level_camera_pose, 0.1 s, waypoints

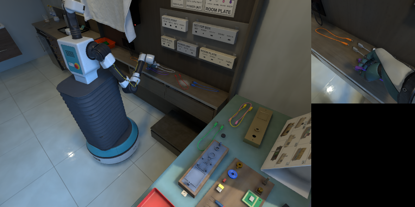R -130 869 1448, -39 90 22, 50 1 86, 4, tips 15 36 124, 24 55 125, 5 55 125, -10 40 61, -21 40 55. Base. Camera 1643, -5 68 73, 100 7 0
R468717612461590522550501586004t500500500i500500500m500500500r500500500l500500500 B500500500

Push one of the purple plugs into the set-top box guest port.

R468714612462590522550500587000t502520492i498490496m500490495r500500498l501500500 B501501500
